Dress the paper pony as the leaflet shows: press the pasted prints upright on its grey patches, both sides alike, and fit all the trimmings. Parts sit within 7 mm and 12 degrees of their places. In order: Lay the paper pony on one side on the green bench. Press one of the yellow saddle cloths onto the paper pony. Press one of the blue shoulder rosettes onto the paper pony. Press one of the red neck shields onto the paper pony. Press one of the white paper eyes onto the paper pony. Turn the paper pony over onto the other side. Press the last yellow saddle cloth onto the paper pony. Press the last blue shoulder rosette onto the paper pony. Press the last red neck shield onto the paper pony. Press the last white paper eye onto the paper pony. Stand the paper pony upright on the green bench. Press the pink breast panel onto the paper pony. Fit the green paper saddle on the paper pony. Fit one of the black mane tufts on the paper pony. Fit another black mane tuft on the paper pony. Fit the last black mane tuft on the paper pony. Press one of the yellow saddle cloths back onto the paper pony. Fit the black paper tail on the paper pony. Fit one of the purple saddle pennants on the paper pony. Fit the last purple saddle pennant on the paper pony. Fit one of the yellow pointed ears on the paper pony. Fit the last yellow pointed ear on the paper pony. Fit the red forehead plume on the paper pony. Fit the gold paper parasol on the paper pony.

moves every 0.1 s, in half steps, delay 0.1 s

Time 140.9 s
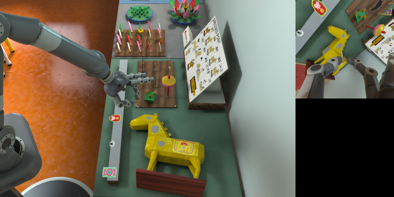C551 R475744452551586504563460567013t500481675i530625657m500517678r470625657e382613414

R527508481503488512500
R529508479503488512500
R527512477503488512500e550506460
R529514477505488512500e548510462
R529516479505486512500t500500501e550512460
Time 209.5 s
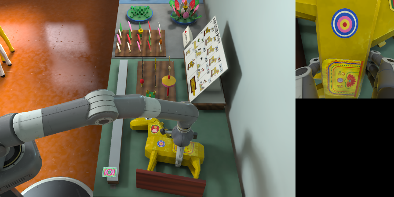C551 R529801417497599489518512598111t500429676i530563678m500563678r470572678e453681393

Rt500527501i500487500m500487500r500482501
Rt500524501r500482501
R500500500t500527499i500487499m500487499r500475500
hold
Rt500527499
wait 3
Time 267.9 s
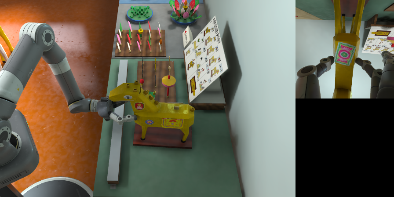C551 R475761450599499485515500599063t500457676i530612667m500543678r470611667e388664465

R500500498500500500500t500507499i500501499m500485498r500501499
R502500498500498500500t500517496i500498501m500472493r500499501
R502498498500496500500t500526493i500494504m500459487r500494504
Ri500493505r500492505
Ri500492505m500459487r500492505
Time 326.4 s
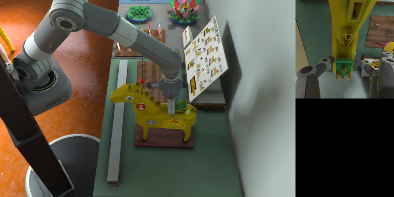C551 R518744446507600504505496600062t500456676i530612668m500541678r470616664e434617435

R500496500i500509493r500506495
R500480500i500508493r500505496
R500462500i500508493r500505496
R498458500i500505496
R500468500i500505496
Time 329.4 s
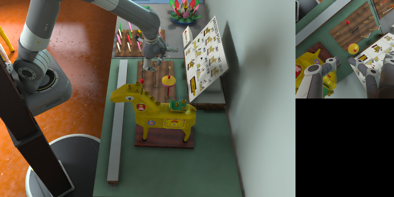C551 R501733498512598513566482573022t500475675i530620661m500521677r470622659e421605459

R472550585504536502500t500500501m500503501r500502498
R472558585504536500500i500503497
R474564579504536500500i500503497
R475570573504534502500i500506494
R475578569504532502500i500507494
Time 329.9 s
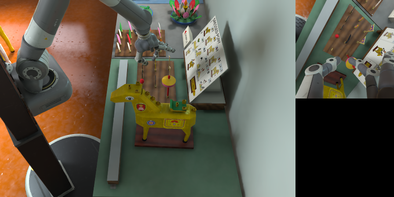C551 R493748521514598512587482545022t500476676i530618663m500522678r470625657e427610474

R477582563504532500500
R477584559504530500500i500504497
R478588553504530500500i500503497
R478592547504528500500
R480592545504526500500
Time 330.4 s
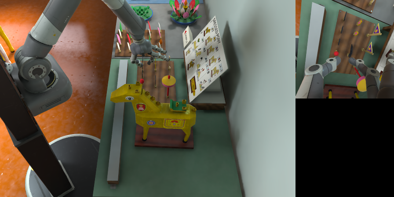C551 R487771538515598510597484516023t500476676i530623658m500522678r470625656e433622495

R482592539504524500500
R487586525504518500500
R491576514502510500500
R498556504
R500540502
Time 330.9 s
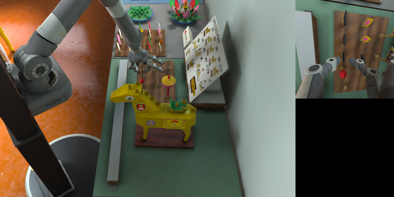C551 R483795547515598509599485497023t500476676i530625657m500522678r470625656e438639513

R500520500502500498500
hold
hold
hold
Rt500504500m500496500
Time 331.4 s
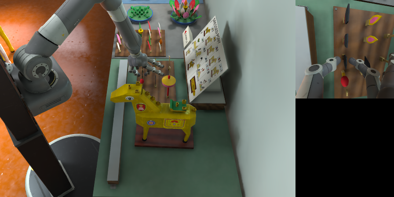C551 R482800547516598510599484497023t500476676i530625657m500522678r470625657e439643515

Rt500505500m500495500
R500500500t500505500m500495500
Rt500505500m500495500
Rt500505500m500495500
Rt500505500m500495500
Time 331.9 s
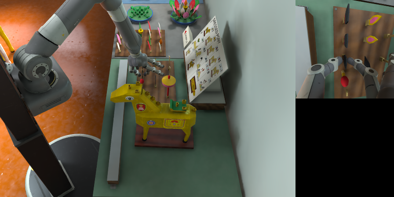C551 R482800547516598510599484497011t500482676i530625657m500516678r470625657e439643515

Rt500505500m500495500
Rt500505500m500495500
Rt500505500m500495500
Rt500501499m500498499
Rt500507496i500496503m500488494r500496503
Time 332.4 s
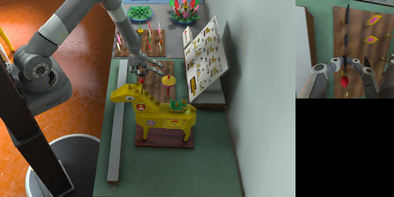C551 R482800547516598510599484497000t500488676i530625657m500511679r470625657e439643515

Rt500514492i500493506m500476487r500493506
R500498500t500520490i500493506m500470483r500493506
R500486500i500492506m500471484r500492506
R500472500t500518491i500492506r500492506
R502456500i500492506r500492505
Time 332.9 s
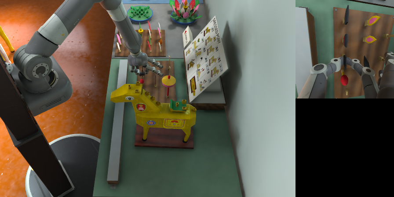C551 R482798548516598510599484497000t500489675i530616664m500509677r470616664e439642514

R502444496498504502500i500492505r500492505
R509428488496514508500i500492505r500492505
R517416479493522512500i500492505r500492505
R525414471491528514500i500492505r500492504
R528416465489532516500i500492504r500492504e489466469
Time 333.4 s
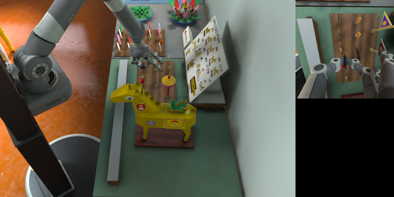C551 R485780544512599505598489485000t500489675i530604672m500509677r470604672e434630508

R528418459489532516500i500495502r500493504
R530420453487532517500
R530422449487532517500i500497501r500496502
R533426445487532517500
R533428437485530517500
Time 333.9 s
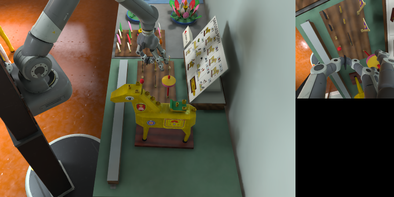C551 R492758532497600494590500457000t500489675i530596675m500509677r470595676e431622500

R533432431485530517500
R533436427485530517500
R531442425483530517500
R532446419483530517500
R534450415483530517500
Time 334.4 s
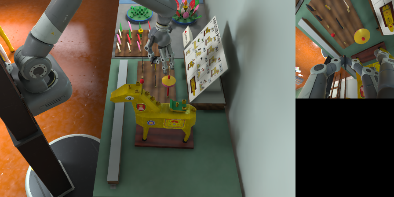C551 R501739513479597484574505432000t500489675i530595676m500509677r470594676e434622496

R534456409483530517500
R532464407483528517500
R530470405483528517500
R528476403483530517500
R528484403483530517500
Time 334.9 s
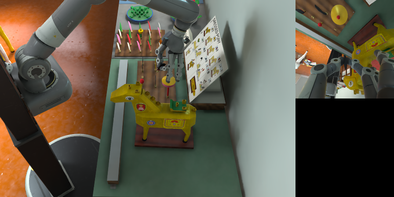C551 R509728488460589479551503414000t500489675i530595676m500509677r470594676e444629490

R527492401485530517500
R522500403485530517500
R520506403485530517500
R518514405485530517500
R516522411485530515500
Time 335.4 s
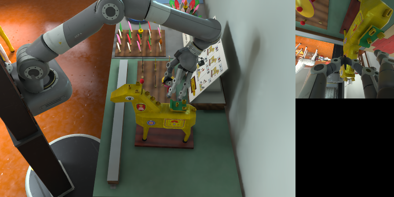C551 R515727462442579482525496403000t500489675i530595676m500509677r470594676e459644480

R510526422487526513500
R503528438489522512500
R494528460494514508500
R485524479496508504500
R486514493
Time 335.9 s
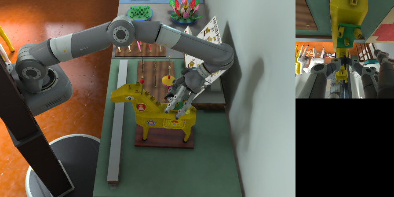C551 R516733446431571488506489401000t500489675i530595676m500509677r470594676e468661468

R494504500
hold
hold
R498500500502500500500
R496500500502502500500
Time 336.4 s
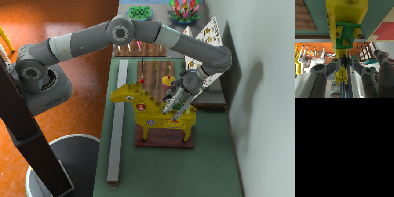C551 R514734446431571488505489401000t500489675i530595676m500509677r470594676e468660469

R494504500
R492506502
R490508502
R488508499
R488508499
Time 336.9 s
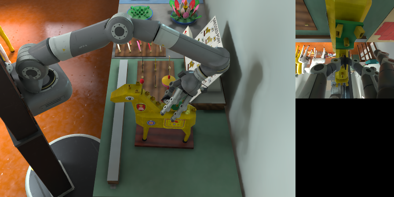C551 R512736446431571490504489401000t500489675i530595676m500509677r470594676e467659469

R490508502
R490508500
R490508500
hold
R498502500
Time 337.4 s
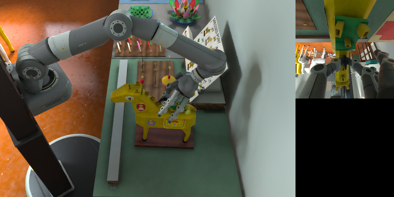C551 R510738446431571490504489401000t500489675i530595676m500508677r470594676e466656471

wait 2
Rt500509496m500485493
Rt500501500m500499500
Rt500498500m500501500
Rt500497500m500502500
Rt500496500m500503500
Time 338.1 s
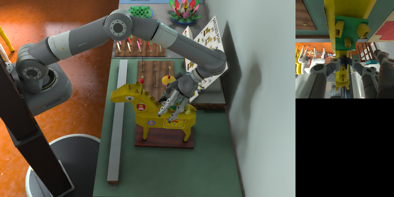C551 R510738446431571489504489401000t500487675i530595676m500511678r470594676e466656471

Rt500491500i500508496m500508500r500509496
Rt500489500i500516491m500510500r500519490
Rt500492500i500517491r500520489
Rt500496501i500516490r500516489
Ri500513490r500512491
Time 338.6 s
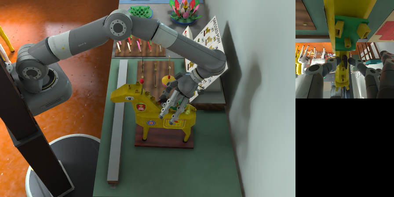C551 R510738446431571489504489401020t500477675i530611667m500521678r470613667e466656471

R510490500i500511491r500509492
R530474499r500507494
R540464512502498496500
R536460538507492488500r500505496
R525460567507486482500i500501499
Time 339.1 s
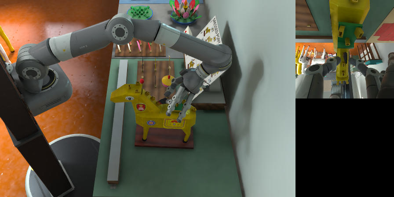C551 R516733448433573489505490401022t500476676i530624658m500521678r470621660e467659469

R514462589507482478500r500503497
R510470599509478478500
R509476603509476478500
R509484603507474480500
R507490604505472484500
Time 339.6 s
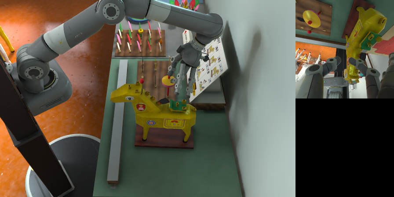C551 R520725473451585484524496403022t500476676i530624657m500521678r470625657e459645482

R505496606505470486500
R503504606507470486500
R499512604507468488500
R495522600504466490500
R492532598504466490500
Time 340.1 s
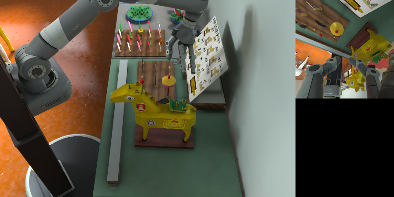C551 R521726502467591476551496414022t500476676i530625657m500521678r470625656e451640496

R488538594504466490500e476496535
R482542587506466492500
R478548583506466492500
R474556579508466490500
R466562577510466490500
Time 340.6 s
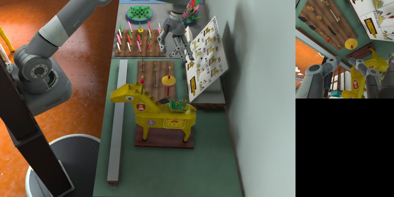C551 R517738527482594472576495435022t500476676i530625657m500522678r470625656e444641506

R463564568510468490500
R461568564512468491500
R457570560514468491500
R453572554515470489500
R450574548517470489500
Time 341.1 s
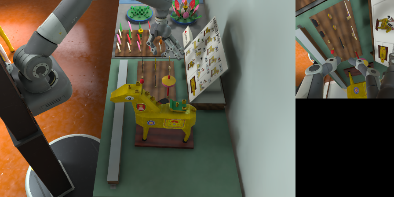C551 R506757545498598479592494461022t500476676i530625657m500521678r470625656e437638513

R448576546519472489500
R448576542519474489500
R444576539521474489500
R444578534521474489500
R445580530521476489500
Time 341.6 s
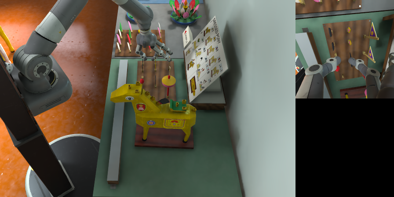C551 R492778558511599497598489485022t500476676i530625657m500521678r470625656e433637516

R455578522518480493500
R471574513512488495500t500499500
R486562505508494496500
R494548502
R498530498
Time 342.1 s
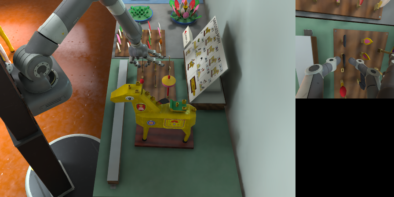C551 R483798563516598510599484497023t500476676i530625657m500521678r470625656e435644520

hold
hold
hold
hold
Rt500506500m500496501
hold
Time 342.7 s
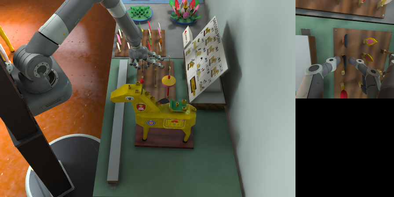C551 R483800563516598510599484497023t500476676i530625657m500521678r470625656e436647521

Rm500495500
Rt500506500m500494500
Rt500505500m500494500
Rt500505500m500494500
Rt500505500m500494500
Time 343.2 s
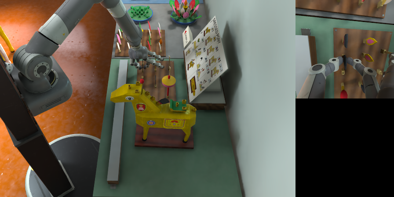C551 R483800563516598510599484497006t500484676i530625657m500514679r470625656e436647521

Rt500505500m500494500
R500494500t500505500
R500482500t500507497i500497503m500488494r500497503
R500464498t500514493i500494505m500477487r500493506
R502448498t500520489i500493506m500469481r500493506
